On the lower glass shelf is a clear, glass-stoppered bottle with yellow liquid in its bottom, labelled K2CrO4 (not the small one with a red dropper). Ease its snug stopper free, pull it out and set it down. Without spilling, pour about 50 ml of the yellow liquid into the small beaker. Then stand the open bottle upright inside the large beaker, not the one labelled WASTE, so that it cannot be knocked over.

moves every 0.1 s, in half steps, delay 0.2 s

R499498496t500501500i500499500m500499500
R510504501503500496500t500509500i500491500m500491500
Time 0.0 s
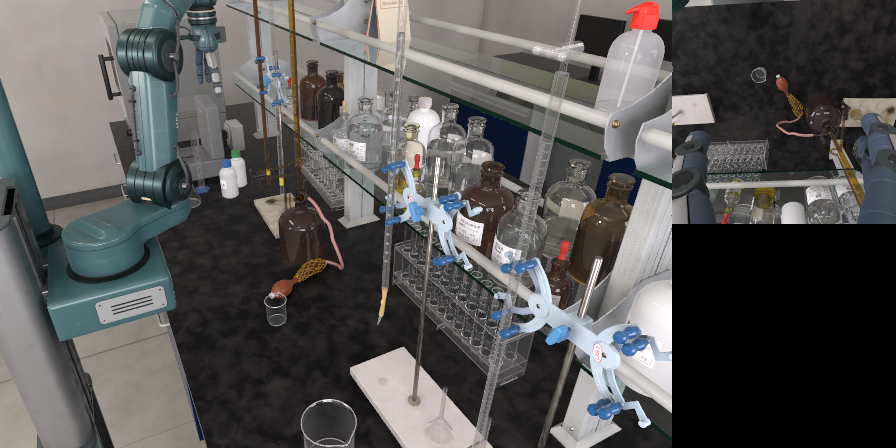C530 R434573536500600500458500591106t500437622i510562623m490562623e419548490

R527512512503502490500t500512500i500488500m500488500
R549522525506502483500t500511500i500489500m500489500
R568530533509502477500t500509499i500490499m500490499
R580534537512504473500t500507499i500491499m500491499
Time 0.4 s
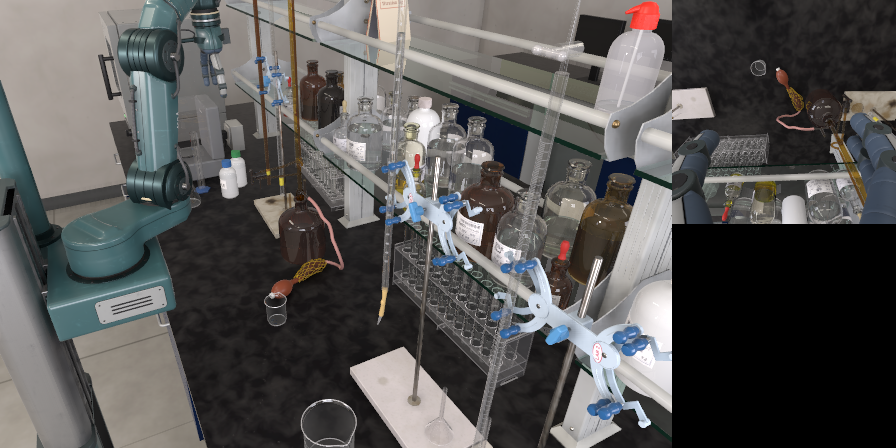C530 R439575539507600502459501591090t500447623i510551624m490551624e420548490

R586536538512504471500t500506500i500496500m500496500
R586534536512504471500t500501500
R589534532512504471500t500507501i500491500m500491500
R591532528512504469500t500499500i500498500m500498500
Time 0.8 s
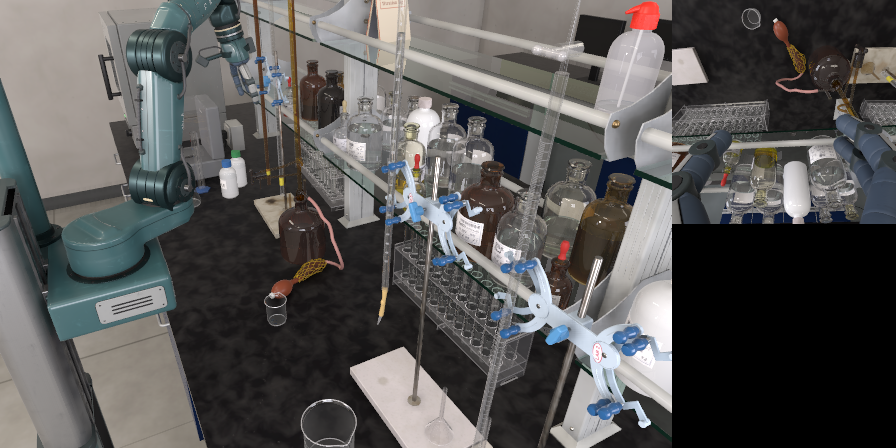C530 R458583548526596509462502592076t500454622i510545623m490545623e423549492

R591532526512504469500t500502500i500497500m500497500
R592532524512504471500i500503500m500503500
R594532521512504471500i500502500m500502500
R594530519512504471500
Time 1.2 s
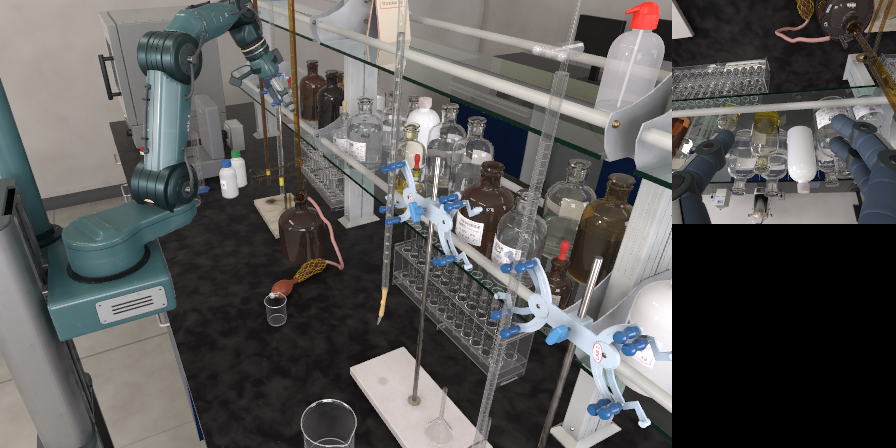C530 R478590554545588515465503594071t500456623i510541623m490541623e427550494

R595530515512502471500
R597528511512502469500
R598528509514504470500
R598528507514504472500
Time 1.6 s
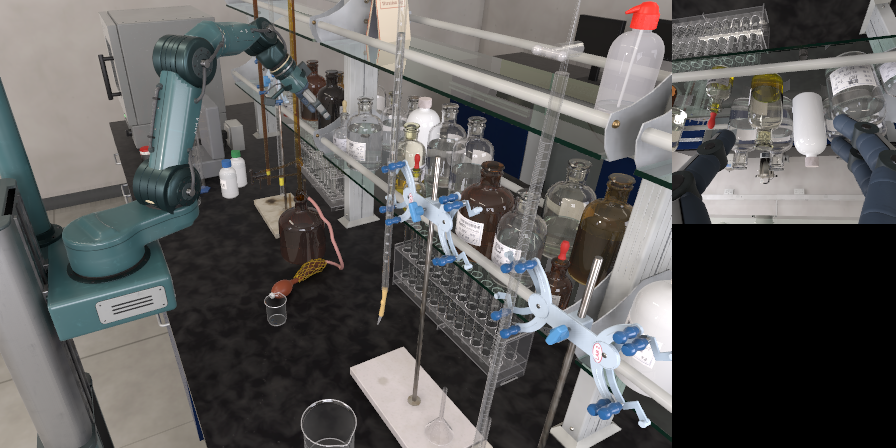C530 R499597558563575520467503594072t500456623i510542623m490542623e433553497

R598526503512504471500
R599524501512504473500
R599524499512504473500
R587520496509502475500
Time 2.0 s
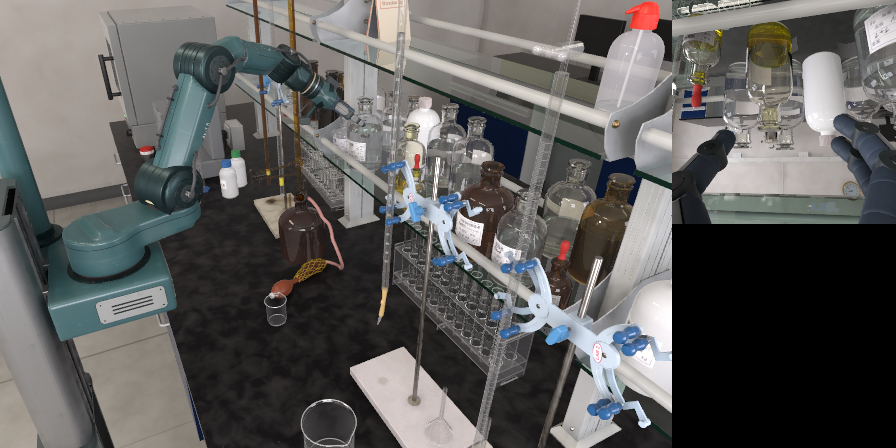C530 R520603560577560523471501596072t500456623i510542623m490542623e442558501

R567516495509502481500
R541508495506502489500
R517500496503500494500
hold
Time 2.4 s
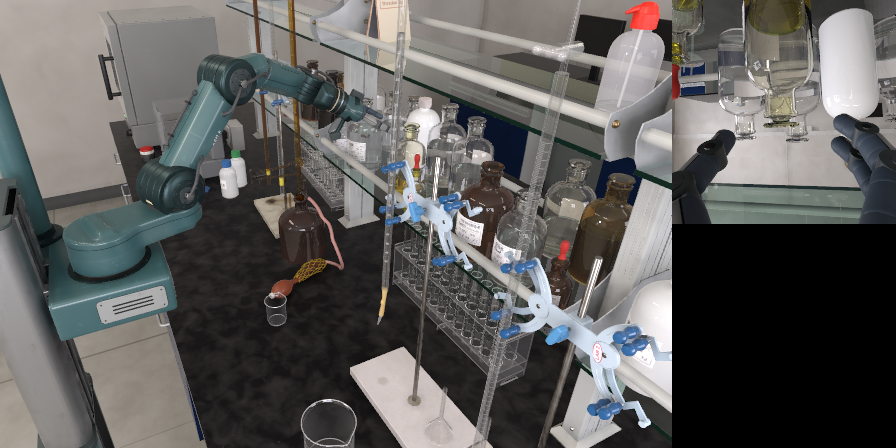C530 R535606560584548524472500596072t500456623i510542623m490542623e449564504

hold
hold
hold
R499500494
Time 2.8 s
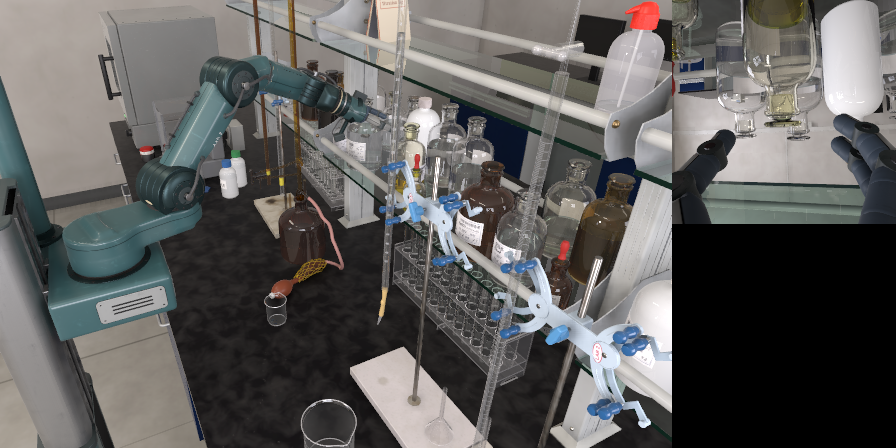C530 R535606560585547525472500596072t500456623i510542623m490542623e450564504

R499498492
R499496492
hold
R497498496
hold
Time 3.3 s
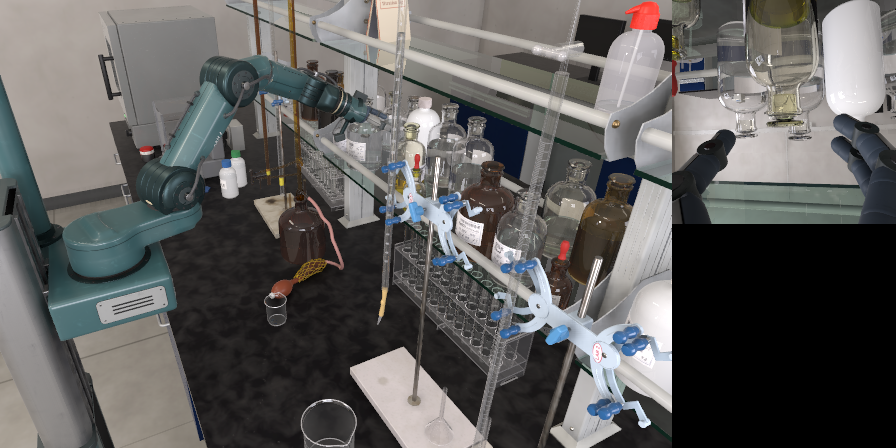C530 R535606559585547525472500596072t500456623i510542623m490542623e450563503

R500500498t500505500i500496500m500496500
R512506500
R526514503t500505500i500495500m500495500
R541522508i500495500m500495500
R551526511i500495500m500495500
